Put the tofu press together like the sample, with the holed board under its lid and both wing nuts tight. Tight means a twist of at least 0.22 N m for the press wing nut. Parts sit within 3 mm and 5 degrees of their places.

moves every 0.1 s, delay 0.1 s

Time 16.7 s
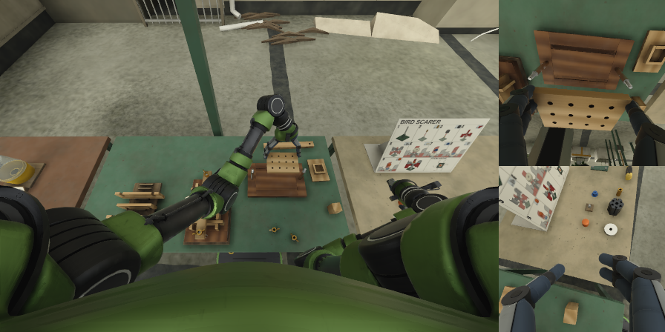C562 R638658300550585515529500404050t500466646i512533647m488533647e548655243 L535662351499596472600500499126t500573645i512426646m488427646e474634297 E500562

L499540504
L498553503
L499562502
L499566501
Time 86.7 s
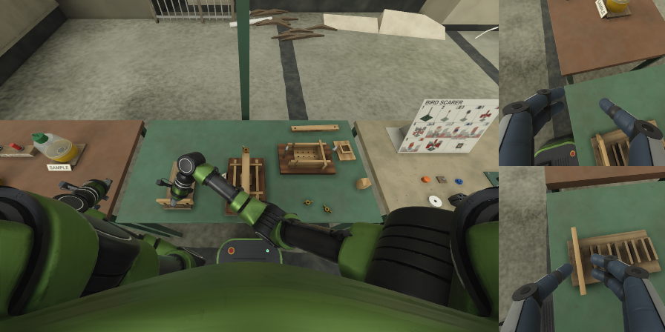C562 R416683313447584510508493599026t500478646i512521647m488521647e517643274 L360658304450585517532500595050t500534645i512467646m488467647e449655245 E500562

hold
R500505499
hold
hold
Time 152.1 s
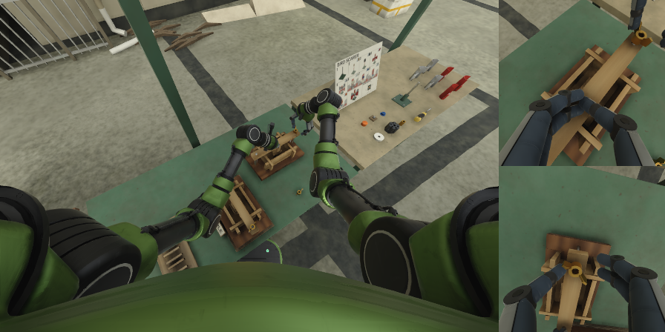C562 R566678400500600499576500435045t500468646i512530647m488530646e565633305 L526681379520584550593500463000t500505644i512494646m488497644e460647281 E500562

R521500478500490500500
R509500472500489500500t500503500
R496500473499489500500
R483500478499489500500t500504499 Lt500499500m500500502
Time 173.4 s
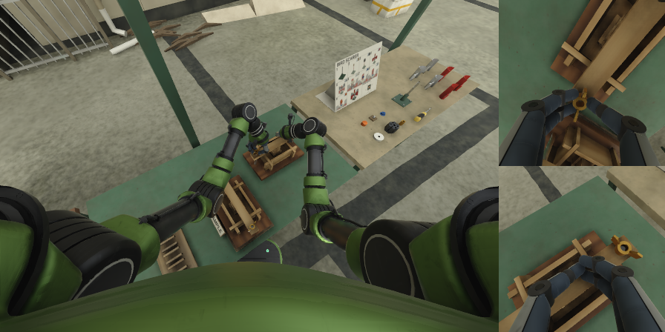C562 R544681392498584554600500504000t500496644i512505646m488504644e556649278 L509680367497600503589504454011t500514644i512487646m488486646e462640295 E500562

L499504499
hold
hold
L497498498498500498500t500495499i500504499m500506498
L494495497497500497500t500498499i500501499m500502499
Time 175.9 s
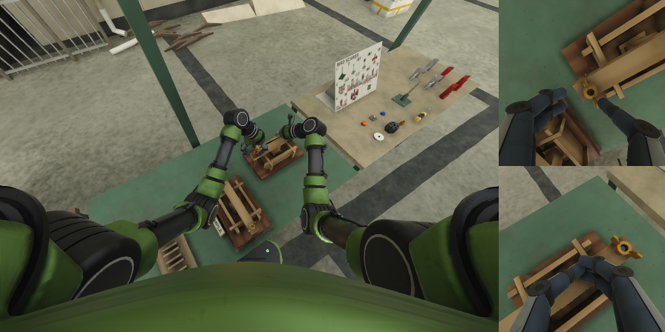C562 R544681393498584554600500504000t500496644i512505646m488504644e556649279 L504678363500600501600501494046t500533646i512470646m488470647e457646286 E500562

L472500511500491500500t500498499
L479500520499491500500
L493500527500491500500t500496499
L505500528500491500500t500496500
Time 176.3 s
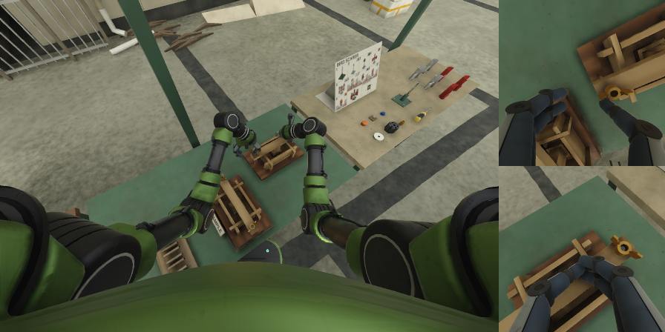C562 R545681393498584554600500504000t500496644i512505646m488504644e556649279 L496678364500600501600500504047t500534646i512470646m488470647e454647284 E500562

L518500522t500497500
L527500513500496500500
L530500499
L528501488
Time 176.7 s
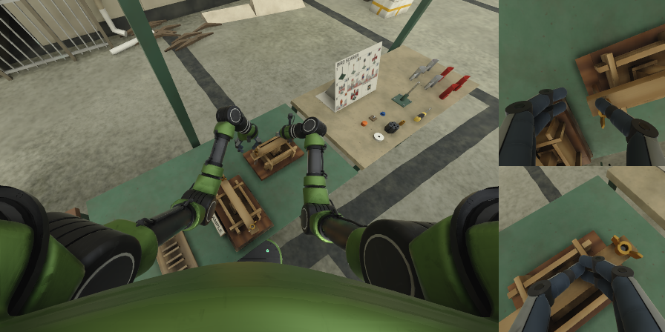C562 R545681393498584554600500504000t500496644i512505646m488505644e556649279 L499678371500600500599500511041t500528645i512470646m488470647e456644290 E500562

L519501476t500503501
L508501470t500504501
L494500470t500505501
L482500475
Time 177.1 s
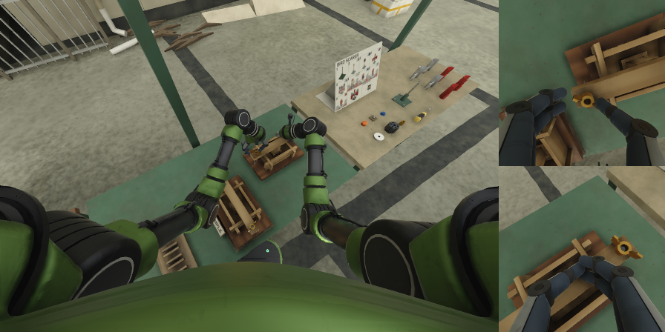C562 R545681392498584553600500504000t500496644i512505646m488504644e556649278 L506678366499600501599500512042t500529646i512470646m488470647e458645286 E500562

L473500486
L468501498
L471500512t500498499
L478500522t500496499
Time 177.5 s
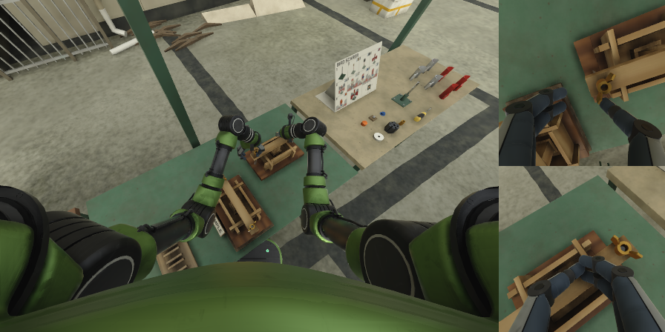C562 R544681393498584554600500504000t500496644i512505646m488504644e556649279 L500678361500600501599500512048t500535646i512470646m488470647e454648281 E500562

L491500528
L504500530t500495499
L517500525
L526500516
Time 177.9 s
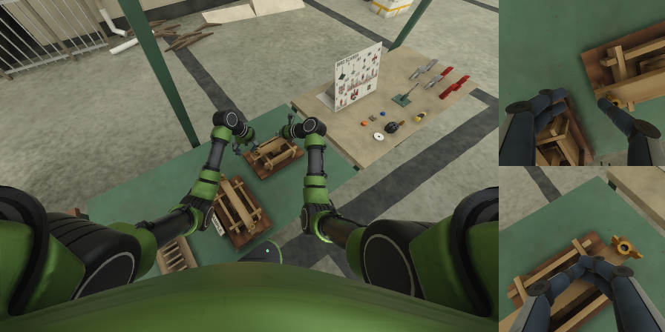C562 R545681393498584554600500504000t500496644i512505646m488504644e556649279 L495678368500600500599500512043t500531645i512470646m488470647e454646287 E500562

L527500505
L524500495t500503501
L518500490
L512500489t500504501
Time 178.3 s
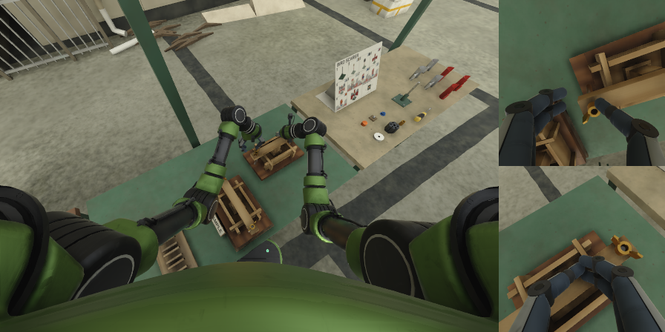C562 R545681393498584554600500504000t500496644i512505646m488504644e556649279 L503678371499600500599500512040t500527644i512470646m488470647e458643290 E500562

L507500491t500504501
Lt500504501
hold
hold
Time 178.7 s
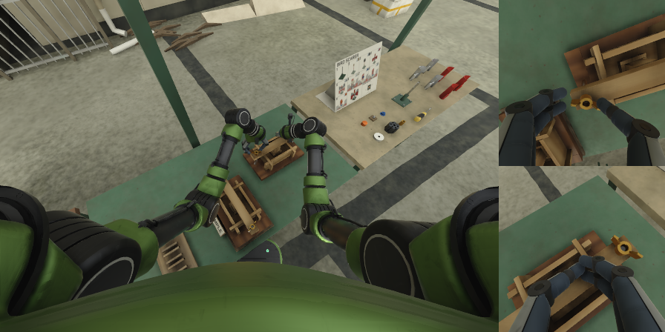C562 R545681393498584554600500504000t500496644i512505646m488504644e556649279 L506678369500600501599500512044t500531646i512470646m488470647e458644288 E500562

Lt500502500
hold
hold
L500501495
L501501490t500499500
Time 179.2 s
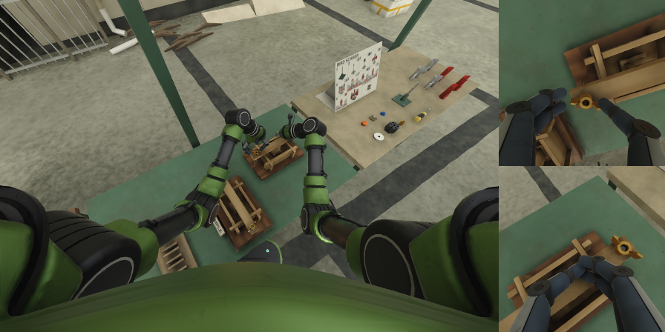C562 R545681393498584554600500504000t500496644i512505646m488504644e556649279 L506678368500600501599500512046t500533646i512470646m488470647e458644288 E500562

L499501484
L495500480
L487500479
L478500481
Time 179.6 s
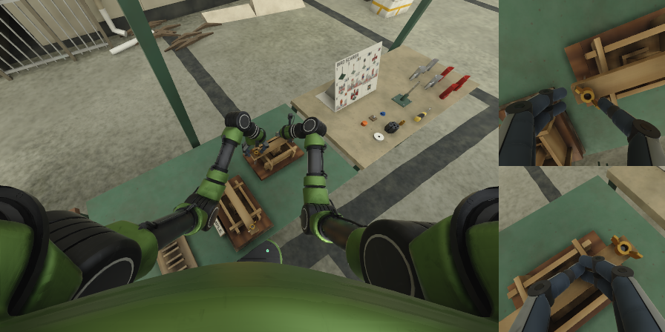C562 R545681392498584554600500504000t500496644i512505646m488504644e556649279 L506679365500600501599500512045t500532646i512470646m488470647e458646285 E500562

L472500490500497500500
L469500500500493500500t500498499
L474500513500490500500t500497499
L482500523500489500500t500496499
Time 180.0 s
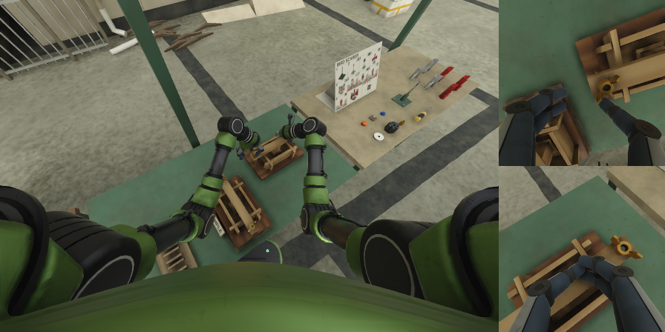C562 R544681393498584554600500504000t500496644i512505646m488504644e556649279 L499679361500600501599500514047t500534646i512470646m488470647e454648280 E500562

L496500527500489500500t500496499
L509500527500489500500
L521500519500488500500t500498500
L529500508500488500500t500500501
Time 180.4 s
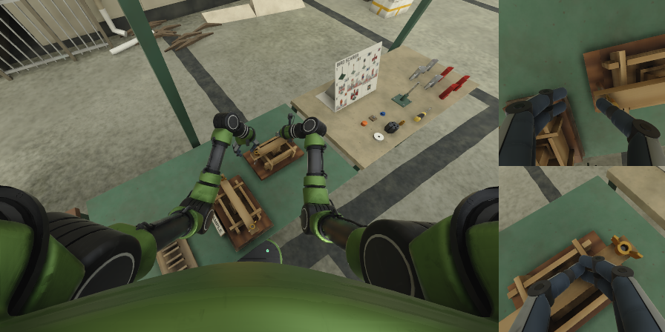C562 R545681393498584554600500504000t500496644i512505646m488504644e556649279 L496679368500600500597500526042t500529645i512470646m488470647e454647284 E500562

L531500494501489500500t500502501
L528501481501489500500t500504501
L518501471501489500500t500505501
L506501466500489500500t500505501
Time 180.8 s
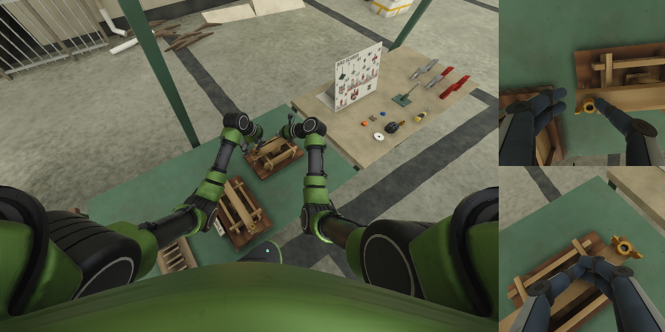C562 R545681393498584554600500504000t500496644i512505646m488504644e556649279 L505679368500600501593500538040t500527645i512470646m488470647e457646284 E500562

L492501468500489500500t500504501
L480501474500489499500
L473500487500489499500
L470500499500489500500t500498499
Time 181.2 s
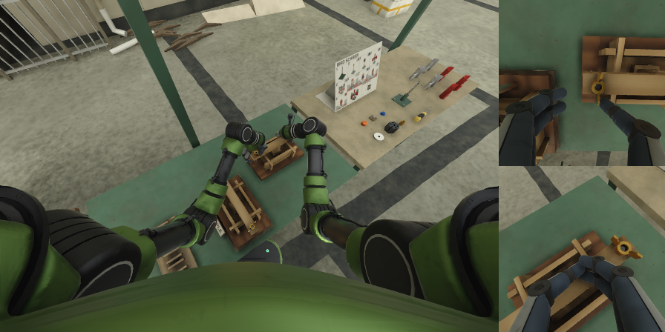C562 R544681393498584554600500504000t500496644i512505646m488504644e556649279 L504679359500600501587500549047t500535646i512470646m488470647e455650275 E500562

L475500513500489500500t500496499
L483500522500488500500t500495499
L497500527500488500500t500495499
L509500527500488500500
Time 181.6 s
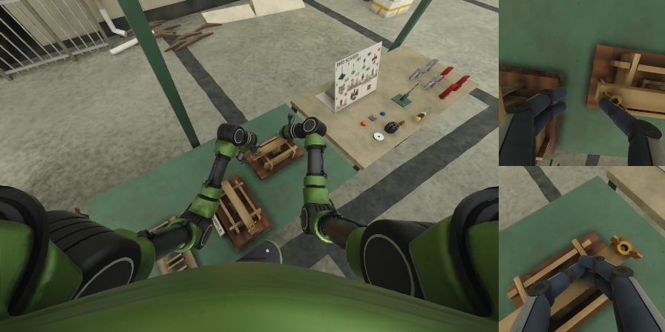C562 R545681393498584554600500504000t500496644i512505646m488504644e556649279 L497679361500600501581499559045t500533646i512470646m488470647e453651274 E500562

L518500520500489500500
L522500510500489500500
L521500502500489500500t500503501
L518500497500489500500t500498501i500504500m500504500
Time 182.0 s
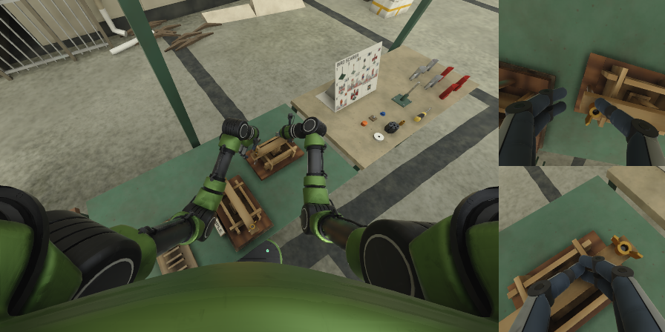C562 R545681393498584554600500504000t500496644i512505646m488504644e556649279 L501679367500600501573500569040t500527645i512470646m488470647e456649279 E500562

L513500497t500497501i500511500m500511500
L508500499t500496500
L506500501500498500500t500495500i500505500m500505500
L504501502t500495500i500503500m500504500
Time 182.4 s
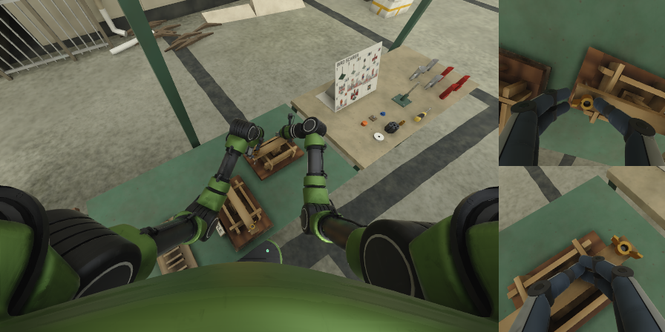C562 R545681393498584554600500504000t500496644i512505646m488504644e556649279 L505679367500600501566500575030t500525645i512478647m488477647e458648279 E500562

L504501503t500497499i500502499m500502499
Lt500494498i500506498m500506498
L502502502t500491497i500509498m500509498
Lm500508498
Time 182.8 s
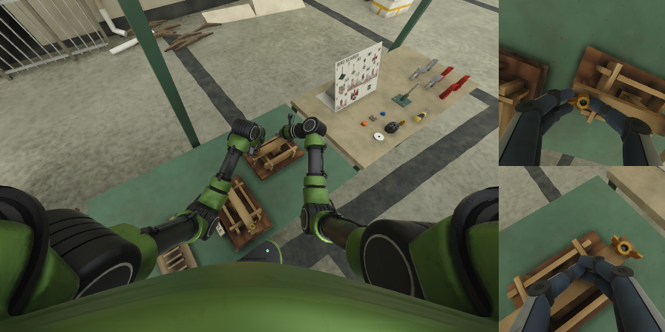C562 R545681393498584554600500504000t500496644i512505646m488504644e556649279 L507679368500600501565500576021t500519644i512481646m488481646e459648280 E500562

hold
Lt500497500i500501500m500501500
Lt500500501i500498501m500498501
Lt500502501i500496501m500497501
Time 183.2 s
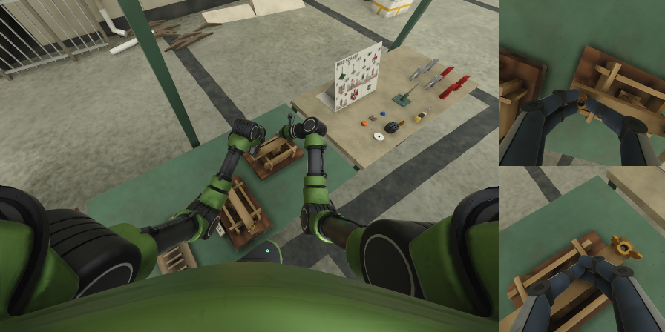C562 R545681393498584554600500504000t500496644i512505646m488504644e556649279 L507680368500600501565500576008t500513643i512488644m488487645e459648280 E500562

Lt500503501i500496501m500496501
Lt500504501i500496501
L500501500500502500500
L501500500500507500500t500504501i500497501m500497501
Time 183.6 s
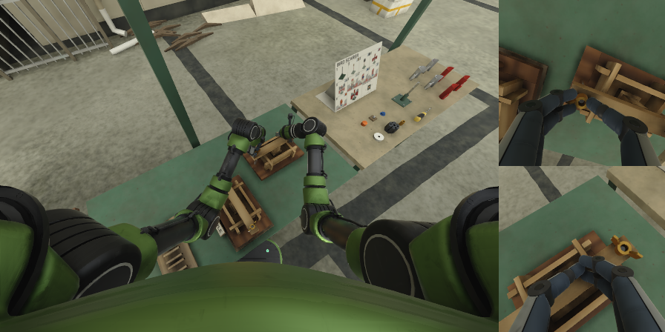C562 R545681393498584554600500504000t500496644i512505646m488504644e556649279 L507680368500600501565500576014t500515644i512484646m488485645e459648280 E500562

L501500501500514500500t500505502i500497501m500496501
L501500500500519500500t500506502i500496501m500495501
L501500500500522500500
L501500500500523500500t500504501i500498500m500496501
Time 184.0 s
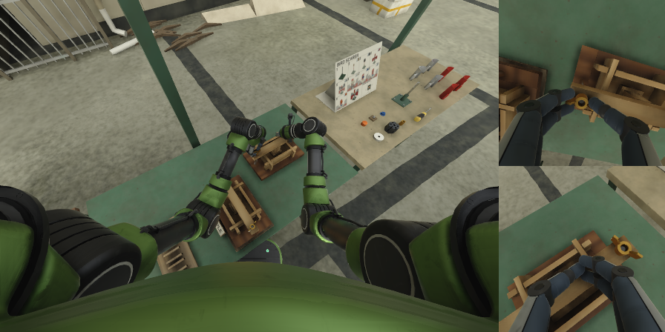C562 R545681393498584554600500504000t500496644i512505646m488504644e556649279 L507680368500600501575500566021t500519645i512481647m488481646e459647281 E500562

L501500500500523500500t500504501
L501500500500523500500
L501500500500523500500t500504500m500498500
L501500500500523500500
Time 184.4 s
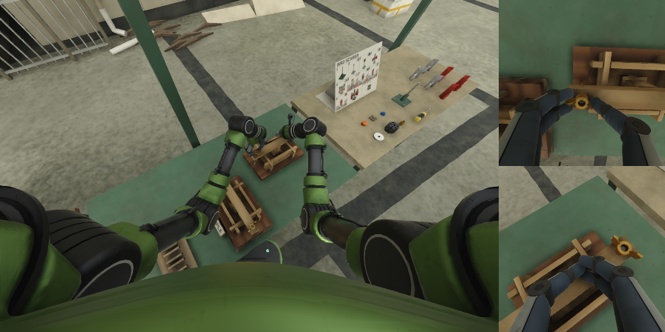C562 R545681393498584554600500504000t500496644i512505646m488504644e556649279 L507680368500600501589500546024t500521646i512480647m488480647e459646283 E500562

L502500500500524500500
L502500500500524500500
L502500499500524500500
L501499499500524500500t500504501m500498501
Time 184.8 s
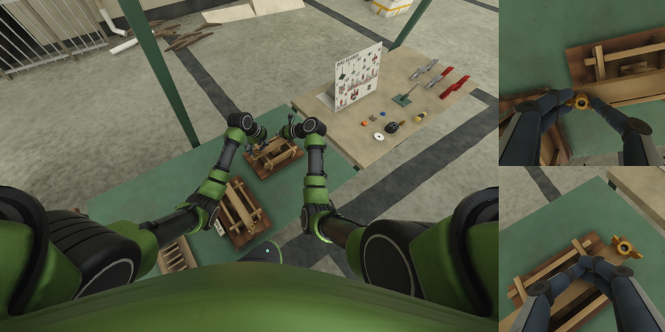C562 R545681393498584554600500504000t500496644i512505646m488504644e556649279 L508680368499600501597500523025t500521645i512480647m488479646e459645286 E500562

L501499499500523500500
L501500499499517500500
L501500499
Lt500504501
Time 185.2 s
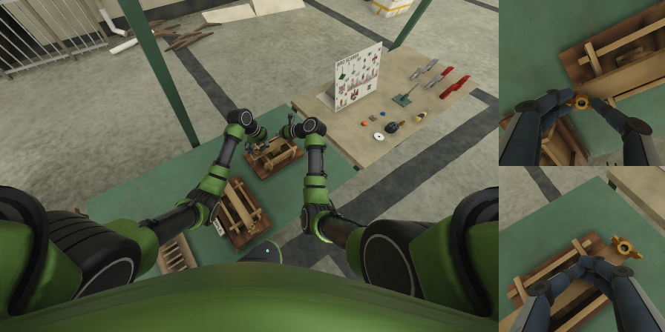C562 R545681392498584554600500504000t500496644i512505646m488504644e556649279 L508680368500600501600500502025t500522645i512480647m488479647e459644289 E500562

R500500500500500500500 L499500499500498500500
hold
hold
hold
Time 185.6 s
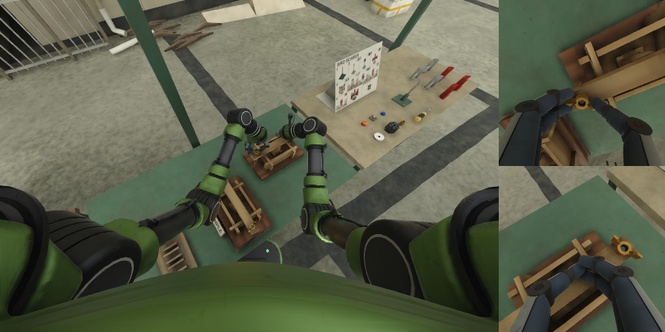C562 R545681392498585553600500504000t500496644i512505646m488504644e556649278 L508680368500600500600500504026t500522645i512480647m488480647e459643289 E500562

Lt500503501
L500500499501499500500t500508501i500495500m500493500
L500500499501495500500t500509501m500492500
L500500499501494500500t500509501i500496500m500491500
Lm500492501
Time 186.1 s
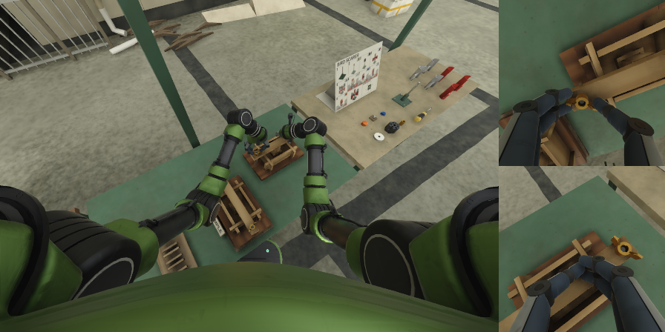C562 R545681392498585553600500504000t500496645i512505646m488504645e556649278 L508680368500600501600500506032t500526646i512477647m488477646e459644288 E500562

R500494499 L499493500500498500500t500507499i500492500m500487500
R500483499 L499481499t500509499i500487500m500487500
R502468494500502500500t500499500i500502500m500504501 L496469495504500500500t500507499m500492500
R506454484499506500500t500485502i500515502m500515502 L491462487511501501500
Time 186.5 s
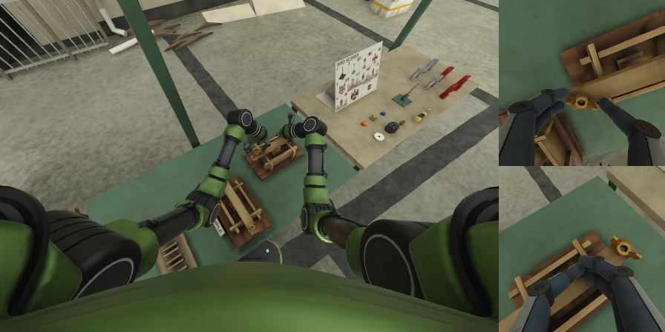C562 R545680392498585553600500504000t500496645i512505646m488505645e556649278 L508678368500600501600500510051t500535646i512470647m488465647e459644288 E500562

R511447473499510500500t500476502i500525502m500526502 L485462479517502502500
R515446463498514500500t500473501i500529501m500529501 L481466474522502502500
R516453462498514500500t500476499i500523499m500522499 L479471472524502502500m500501500
R514462467498513500500t500485499m500513499 L478476472525502502500
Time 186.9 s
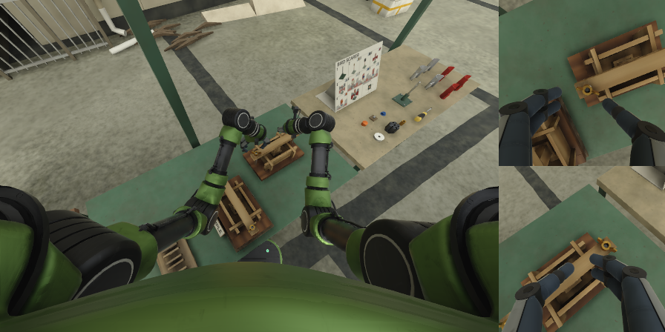C562 R547665386503585552600500495032t500476647i512524648m488525648e556650275 L504667364499599516600500508060t500539645i512463647m488461647e457647280 E500562

R510475477498509500500 L479479474524502502500
R506486487 L480482476523502502500
L484485481518502502500
L490491487512501501500
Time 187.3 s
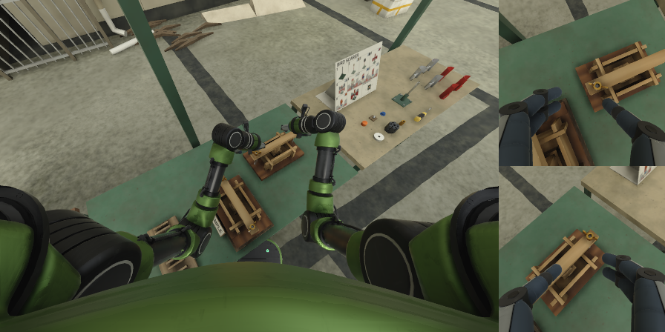C562 R551655378508586550599500484059t500461646i512538646m488538647e556651273 L498660357498591541600500506060t500539645i512462647m488462647e451653265 E500562

hold
hold
hold
hold
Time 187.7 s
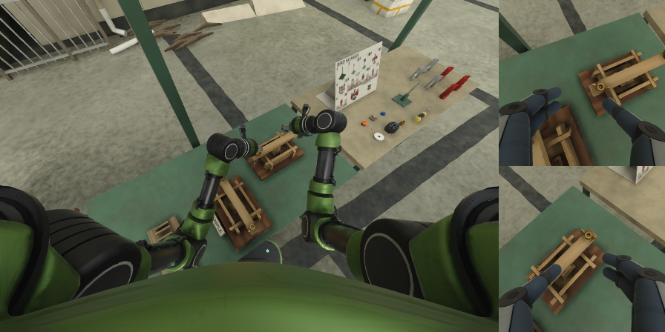C562 R552655377509586550599500483060t500461646i512538646m488538647e556651273 L496657354498586551600500505060t500539645i512462647m488462647e448654258 E500562

hold
R499499498
L499499498
hold
L500499498
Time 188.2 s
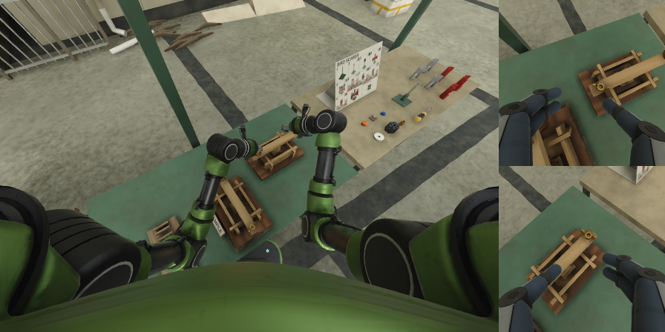C562 R552655377509586550599500483060t500461646i512538646m488538647e556651272 L496657354498586551600500505060t500539645i512462647m488462647e448654258 E500562

hold
hold
hold
hold
